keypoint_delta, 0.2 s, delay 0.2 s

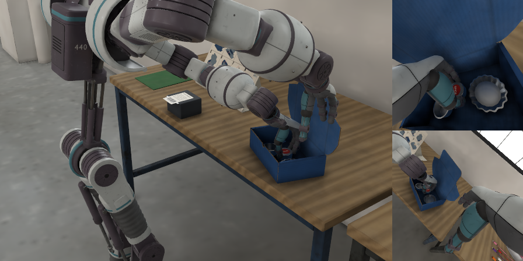R 327 634 1223, 0 100 0, 62 0 78, 119, tips 21 -14 151, 30 130 153, 6 131 155. L 320 909 1552, 1 100 0, -81 0 -59, 45, tips 22 -24 153, 30 -88 154, 6 -91 154. Base. Camera 1741, -1 47 88, 100 2 0

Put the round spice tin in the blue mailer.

R500500500t500500500i500500500m500500499 L499504500498500498505500503t500501500i500499500m500498500 B500500500
